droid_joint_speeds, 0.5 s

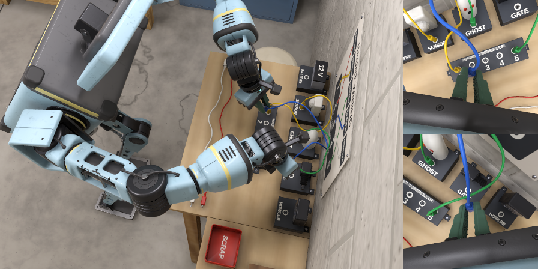R joints 141 22 -107 66 106 -69 -9, 692 -139 136, 31 16 -94, 75 -64 13, 12. L joints 146 15 -107 88 94 -74 39, 599 39 136, 38 -1 -93, -50 -84 -20, 12. Torso joints 345. Base. Camera 599 -683 1412, -11 42 -90, 97 23 -2

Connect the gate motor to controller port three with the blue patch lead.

[-0.23, 0.19, 0.04, 0.24, -0.21, 0.70, 0.43, 1.00, -0.12, 0.01, -0.15, 0.30, -0.68, 0.46, 1.07, 1.00, 0.002, 0.000, 0.000, 0.000]
